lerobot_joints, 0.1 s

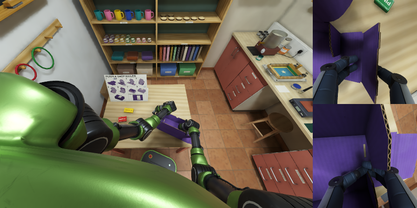R joints -14 2 69 30 -66 95, 435 -107 815, -1 -20 -98, -4 -98 20, 0, tips 0 -2 139, 12 2 142, -12 11 144. L joints -19 18 53 -43 -98 -77, 466 175 867, -26 17 -95, 11 98 14, 22, tips 0 15 143, 12 -24 147, -12 -24 147. Torso joints 822. Base. Camera 93 25 1812, 47 19 -86, 38 -93 0
{"right_j1.pos": -14.0, "right_j2.pos": 2.4, "right_j3.pos": 69.3, "right_j4.pos": 30.2, "right_j5.pos": -66.4, "right_j6.pos": 95.5, "right_grip.pos": 0, "right_thumb_x.pos": 0.0, "right_thumb_y.pos": -2.1, "right_thumb_z.pos": 139.5, "right_index_x.pos": 11.5, "right_index_y.pos": 2.0, "right_index_z.pos": 141.8, "right_middle_x.pos": -11.5, "right_middle_y.pos": 10.8, "right_middle_z.pos": 143.9, "left_j1.pos": -19.3, "left_j2.pos": 17.9, "left_j3.pos": 52.6, "left_j4.pos": -42.9, "left_j5.pos": -98.1, "left_j6.pos": -77.1, "left_grip.pos": 17, "left_thumb_x.pos": 0.0, "left_thumb_y.pos": 14.9, "left_thumb_z.pos": 142.7, "left_index_x.pos": 11.5, "left_index_y.pos": -24.1, "left_index_z.pos": 146.5, "left_middle_x.pos": -11.5, "left_middle_y.pos": -23.9, "left_middle_z.pos": 146.6, "t1.pos": 822.3, "forward.pos": 0.0, "left.pos": 0.0, "turn_left.pos": 0.0}

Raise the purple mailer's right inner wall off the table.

{"right_j1.pos": -13.9, "right_j2.pos": 2.2, "right_j3.pos": 68.3, "right_j4.pos": 30.8, "right_j5.pos": -65.3, "right_j6.pos": 94.6, "right_grip.pos": 0, "right_thumb_x.pos": 0.0, "right_thumb_y.pos": 11.4, "right_thumb_z.pos": 131.4, "right_index_x.pos": 11.5, "right_index_y.pos": -8.0, "right_index_z.pos": 136.3, "right_middle_x.pos": -11.5, "right_middle_y.pos": -9.9, "right_middle_z.pos": 135.6, "left_j1.pos": -17.9, "left_j2.pos": 16.4, "left_j3.pos": 57.2, "left_j4.pos": -42.3, "left_j5.pos": -99.1, "left_j6.pos": -80.0, "left_grip.pos": 15, "left_thumb_x.pos": 0.0, "left_thumb_y.pos": 12.6, "left_thumb_z.pos": 142.3, "left_index_x.pos": 11.5, "left_index_y.pos": -24.3, "left_index_z.pos": 146.6, "left_middle_x.pos": -11.5, "left_middle_y.pos": -24.1, "left_middle_z.pos": 146.7, "t1.pos": 821.8, "forward.pos": 0.1, "left.pos": 0.2, "turn_left.pos": 0.0}
